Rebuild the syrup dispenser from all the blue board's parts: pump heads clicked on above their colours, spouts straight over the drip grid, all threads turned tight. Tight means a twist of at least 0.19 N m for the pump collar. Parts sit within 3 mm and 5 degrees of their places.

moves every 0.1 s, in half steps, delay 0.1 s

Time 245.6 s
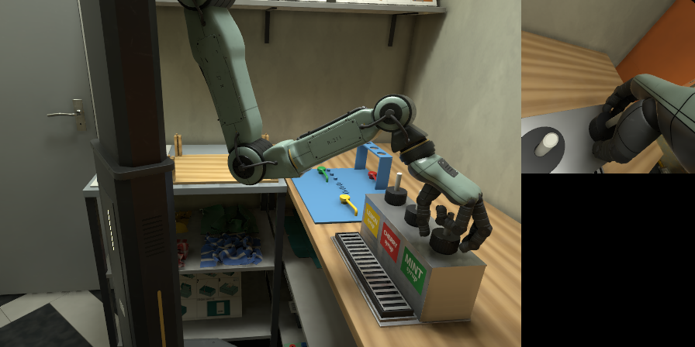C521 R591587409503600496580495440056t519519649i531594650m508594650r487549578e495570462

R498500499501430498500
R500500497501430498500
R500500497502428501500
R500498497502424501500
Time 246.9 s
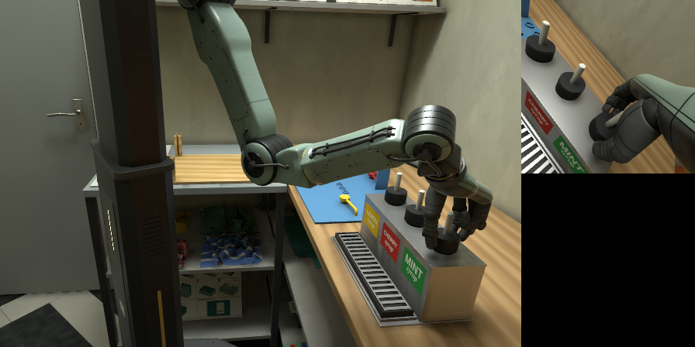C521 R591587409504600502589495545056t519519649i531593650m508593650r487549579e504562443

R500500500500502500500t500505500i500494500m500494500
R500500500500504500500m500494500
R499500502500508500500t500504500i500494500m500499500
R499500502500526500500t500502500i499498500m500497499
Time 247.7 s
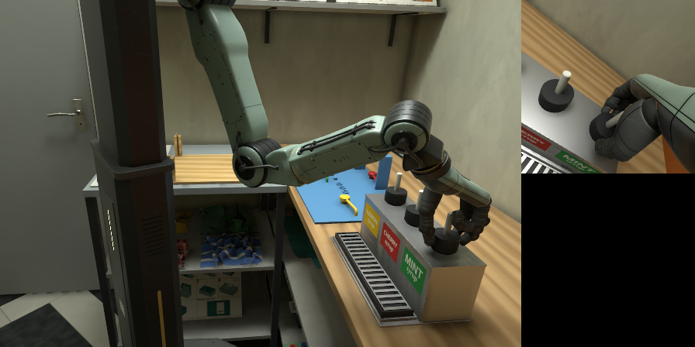C521 R591587409504600501600496505044t516524648i532587650m508588650r487549577e498566450

R500498500498574499500t508519496i498490498r500500497
R500498500498574499500t511519497r500500497
R500498503500572500500t513519497r500501497
R500500503499570502500
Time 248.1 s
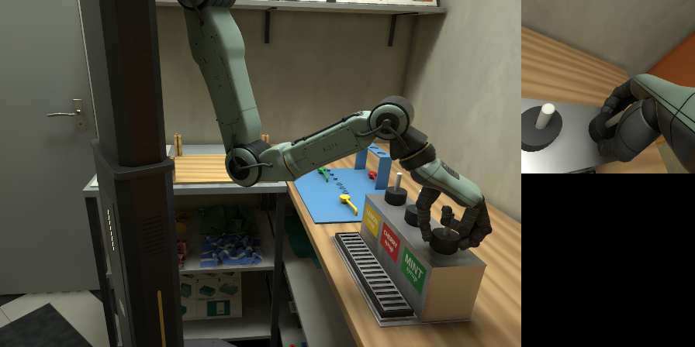C521 R591587409505600498588495452043t512525648i532587650m509587650r487549573e493570459

R503500505499572502500t515519497i497489498m499490497r500501497
R504500508500574500500
R505500509500570500500t519519497m499493498r500501497
R510498510500556500500
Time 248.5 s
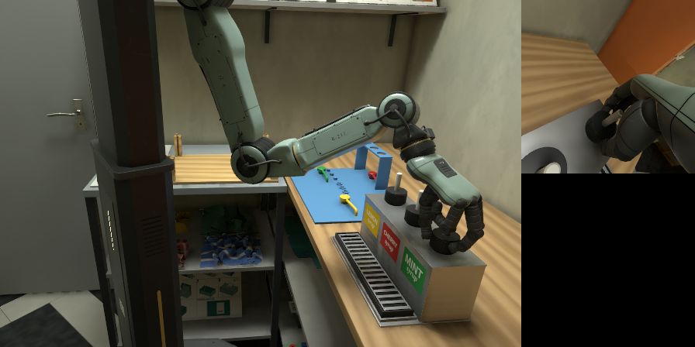C521 R590587408503600496550495414037t508528647i531587650m508582649r487550570e497569463

R515498513500538500500t512514498i499490498m500496499r500501498
R515498513500520500500
hold
R511498506
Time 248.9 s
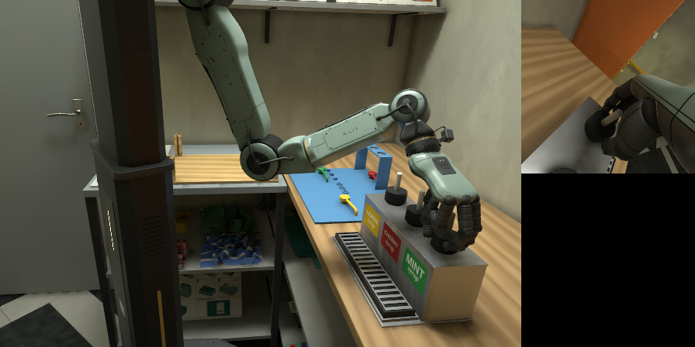C521 R590587408502600495529494404035t507530647i532587650m508581649r487551567e502568464

hold
hold
hold
Rt514513498m500495498r500501500
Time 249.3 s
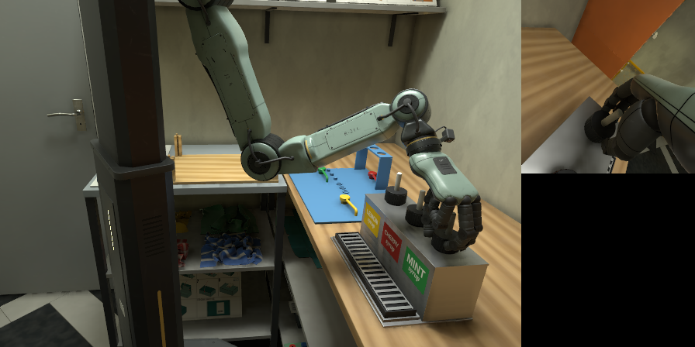C521 R591587408502600495529494404035t507530647i532587650m508581649r487551567e502568464

hold
hold
hold
hold
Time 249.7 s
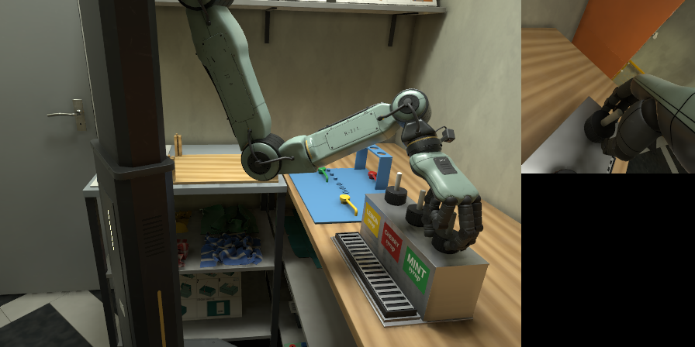C521 R591587409502600495529494404035t507530647i532587650m508581648r487552567e502568464

Rt515514498i497489498
R505498504
hold
Rt512511498i498491498m500497499
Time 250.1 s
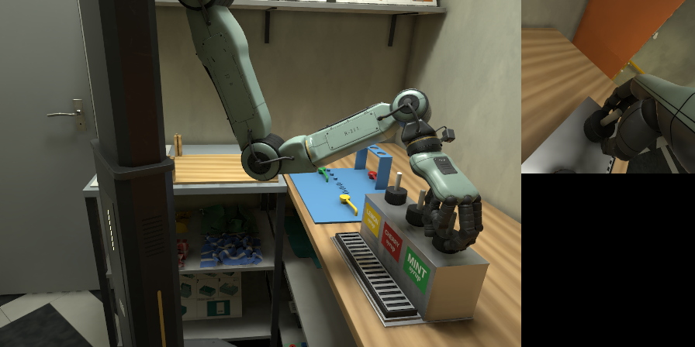C521 R591587409502600495529494404035t508530647i532587650m508580648r487552567e502568464

Rt504504500i500497500m500499500
Rt499500500i501500500m500501500
R506496505502500501500t499499500i501501500m500502500
R505494504m500502500
R503480503t500499500i500501500m500502500
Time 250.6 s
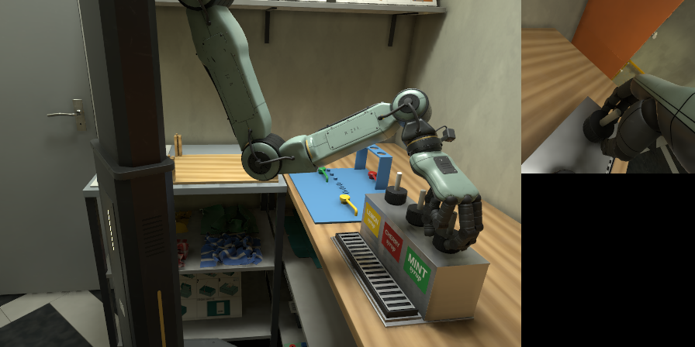C521 R591587409502600495528494404037t508528647i532588650m508581648r487552567e503567464

R500462503t501498500i500502500m500503500
R499450502t503493500i499506499m500507500r500499503
R500446500t507493501i499504500m500508501r500499506
R500454500t508495501i499501500r500499506
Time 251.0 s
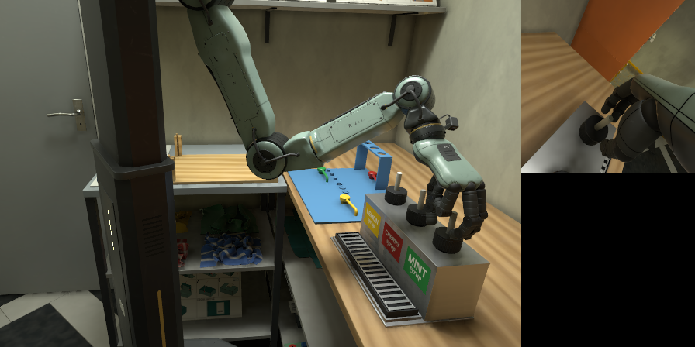C521 R591579409502600495529495404043t509526647i532591650m508585648r487552568e506566463

R500464500t507498501r500499507
R500480500t505499501m500501501r500499506
Rm500501501r500498505
Rt502500500
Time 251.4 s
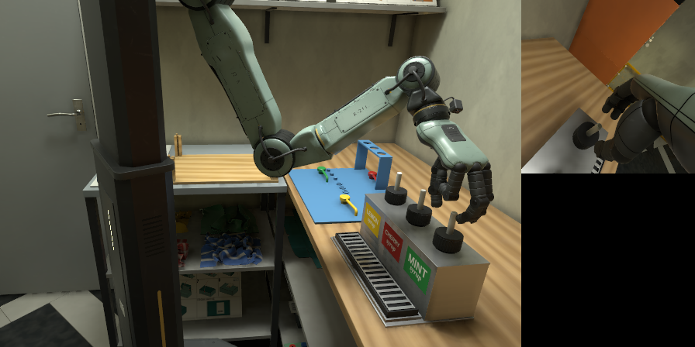C521 R591572409502600495529495404052t517520648i531592650m508591649r487550576e510564462

Rr500499502
hold
Rt501497501i499504501m500496498
Rt500488502i496514502m499480487
Rt500478501i492525500m499466467
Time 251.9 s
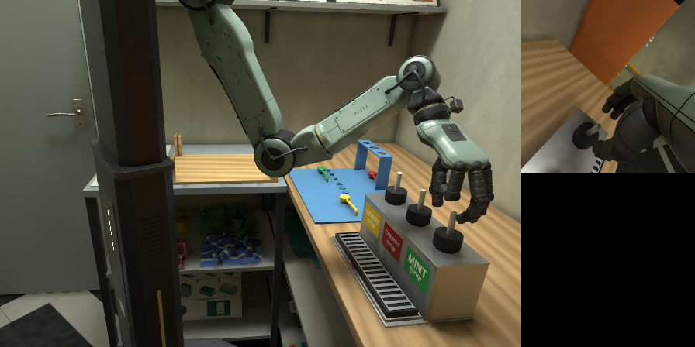C521 R591572409501600495529495404054t519519649i531594651m508589649r487548580e510564462

Rt500474499i492523499m500469454
Rt501478497i493519496m501481455
Ri495510497m501493476
Rm500496490
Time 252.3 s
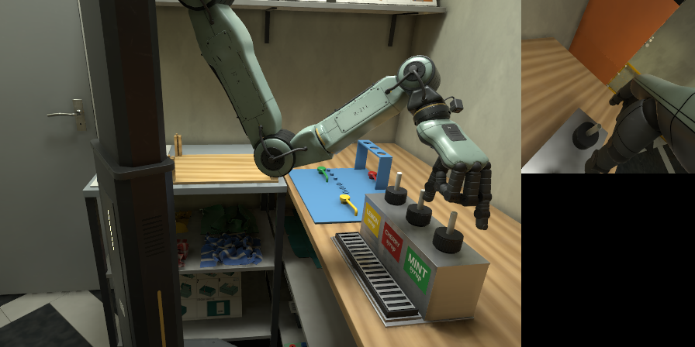C521 R591572409501600495529495404077t520491648i521621650m508553597r487548580e510564462

Rm500500495
Rt500499500
hold
hold
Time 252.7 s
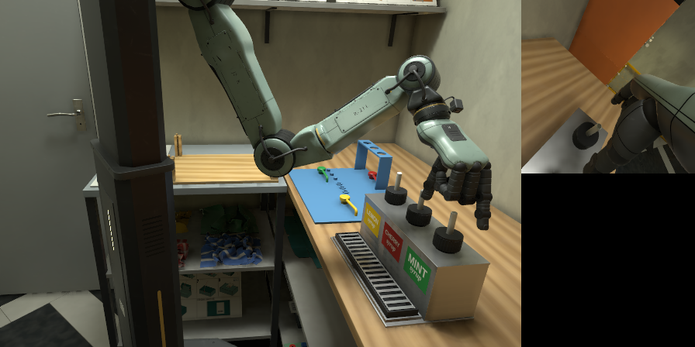C521 R591572409501600495529495404083t520487647i519625648m507553590r487548580e510564462

R500478513t499506501i500499500
R499458530500498497500t499510501i500495501
R499458558499496494500t500512501i500492502
R497474586502496491500t500511500i500493500
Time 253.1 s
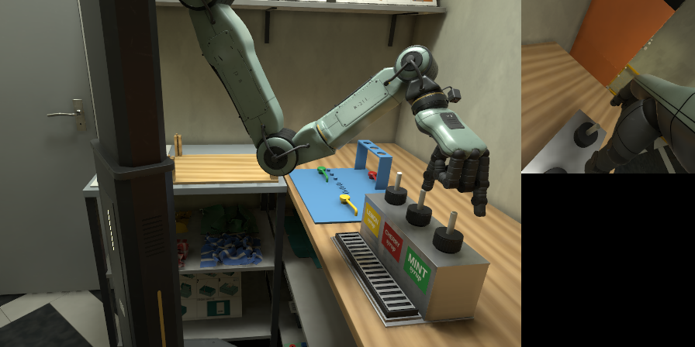C521 R591566414503600495530494405072t519495649i519618650m507553590r487548580e511564462

R496490600503494490500t500511500i500494499
R495500604505492488500t500511500
R496510603506490487500t500511500i500494499
R496516603506490487500t500512500i500492500
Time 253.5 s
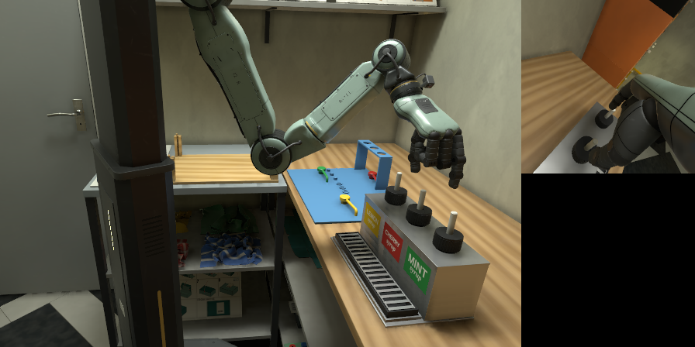C521 R591564436513599497534493406054t519508649i520610650m507553590r487548580e507566470

R496520603505490484500t500511500i500490500
R496522603507490482500t500510500i500489500
R494524601508490484500t500508500i500489500
R496524600508488484500t500501500i500489500
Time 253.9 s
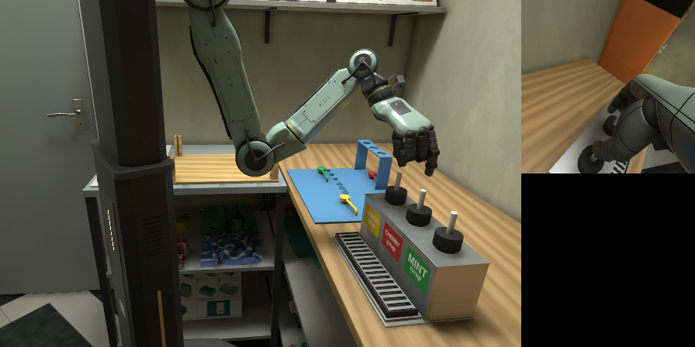C521 R590568459525597502540492409035t519521649i520598650m507553590r487548580e496571477

R496526600507488482500t500501500i500495500
R496530600508488481500t500501500i500495500
R496530600510486482500
R497532598510486482500t501511498i501488498m500500497r500500497
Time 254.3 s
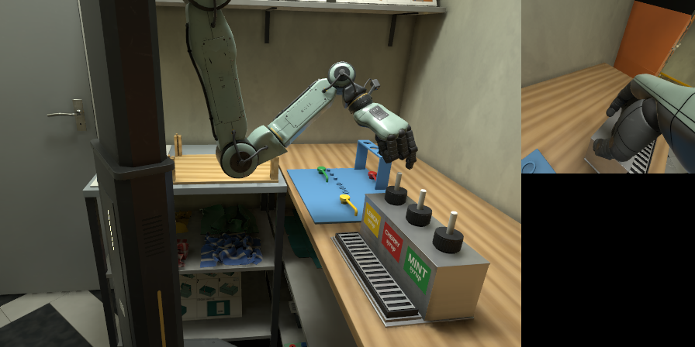C521 R590573481537592509546490412029t519523649i520590650m508553590r487548580e484573480

R497534598510488482500t500501500i500498500m501500500r499500500
R497532598510488482500t500505499i500494499m500500499r500500499
R497534598511486483500t499496501i499504501m500500502r500500502
R495536597511486483500
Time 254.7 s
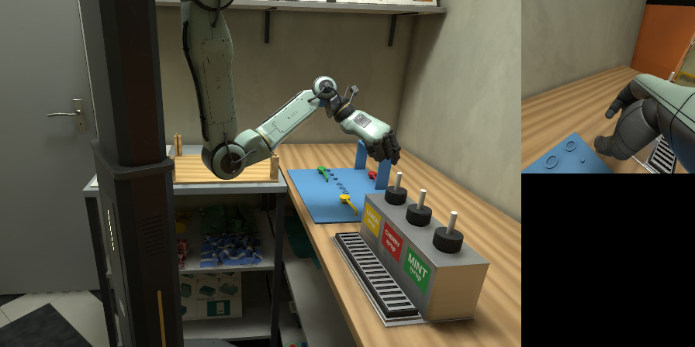C521 R590580504548586518553488416021t520528648i520584649m508552588r486548579e475574480

R495536597511488483500r500500501
R497536598511488483500t500498500
R498536597510486485500
R498536597510488485500
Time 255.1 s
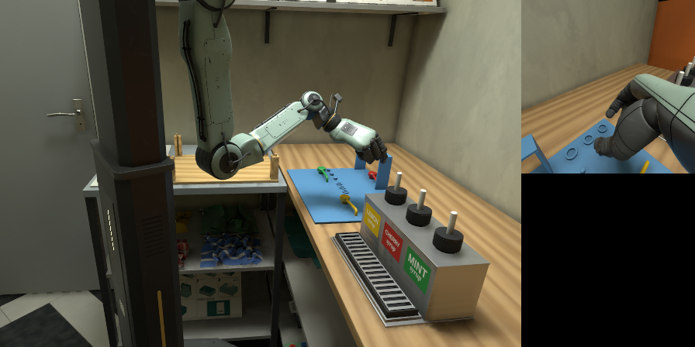C521 R589587526556577529559487420026t519525649i520587650m508552590r486548580e472574480

R498538597510488488500
R498538597510488488500
R498536597509490489500
R498538594508490491500
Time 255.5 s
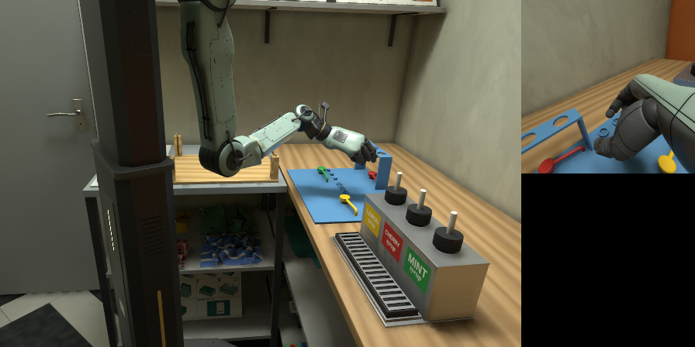C521 R589595548561569539564486424026t519525649i520587650m508552590r486548580e474574483

R501536584508492491500
R505534569505494494500
R521534551
R535538534
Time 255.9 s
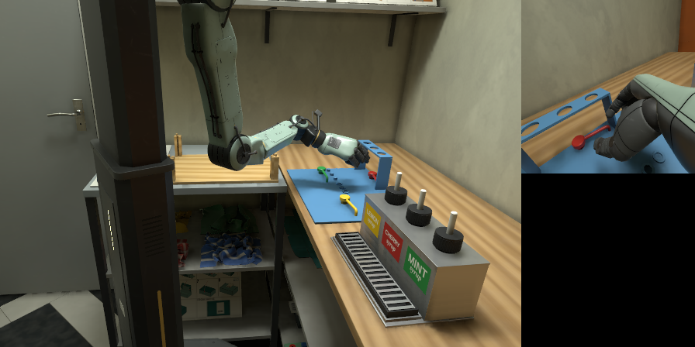C521 R590603565563564544566485427026t519524649i520587650m508552590r486548580e479573491

R541542526
R541540526
R535532524
R526526519
